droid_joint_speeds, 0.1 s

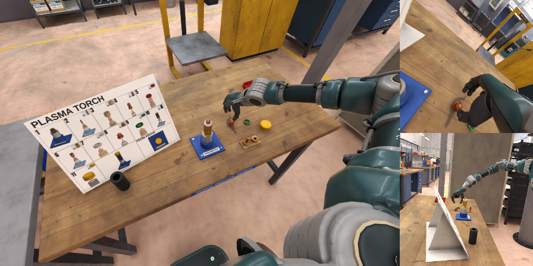R joints 91 71 -119 95 59 -31 45, 558 -377 88, 0 -1 -100, 100 0 0, 41, tips 15 19 124, 24 75 126, 6 75 125, -10 40 66, -21 39 60. Torso joints 764. Base. Head -24 53. Camera 121 -36 657, 55 -24 -80, -40 -92 0

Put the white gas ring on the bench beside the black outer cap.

[0.28, 0.15, 0.24, 0.63, -0.05, -0.66, 0.20, 0.57, 0.000, 0.000, 0.000, 0.000, 0.000, 0.000, 0.000, 0.000, 0.000, 0.000, 0.000, 0.000, 0.000, 0.000, 0.000, 0.000, 0.000, 0.000, 0.00, 0.00, 0.00]
